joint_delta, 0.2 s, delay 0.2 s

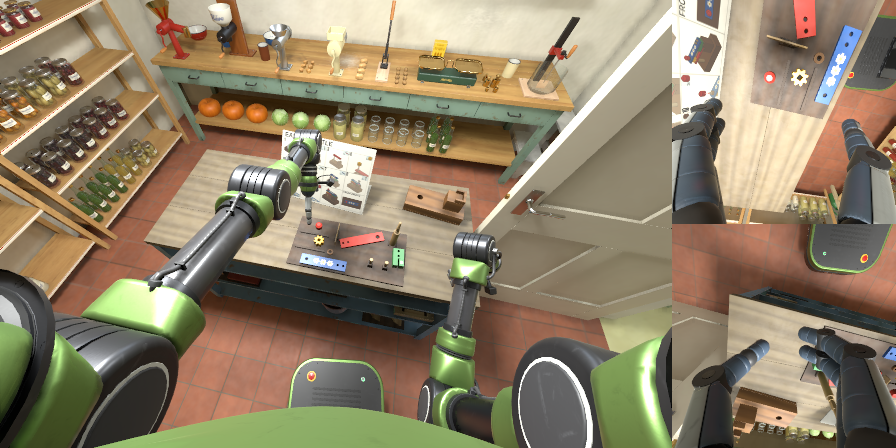R joints 14 -7 119 -36 -92 -123, 409 -372 231, 0 0 -100, -20 98 0, 32, tips 0 -25 145, 12 24 146, -12 24 146. L joints -8 61 13 6 -114 9, 669 125 233, 0 0 -100, -100 0 0, 126, tips 0 75 145, 12 -74 147, -12 -74 147. Torso joints 816. Base. Camera 104 4 988, 54 3 -84, 6 -100 0

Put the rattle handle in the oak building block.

R501501498500500500499t500500500i500500501m500500501 L500504492500505500500 B525434630
